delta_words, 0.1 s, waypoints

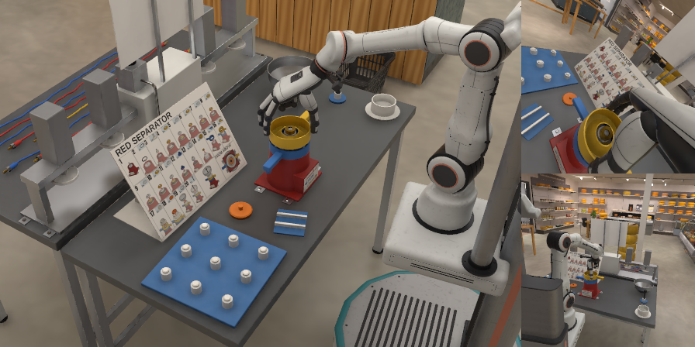R 88 1121 1524, 1 100 0, -100 1 2, 117, tips 21 -1 177, 34 137 178, 9 138 178, -14 60 80, -31 59 72. Base. Camera 2086, 0 65 76, 100 0 0

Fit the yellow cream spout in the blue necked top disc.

R down 2 near 1 cw 1 close 14t500515501i500492501m500494500r500500500l501500500 B500499500
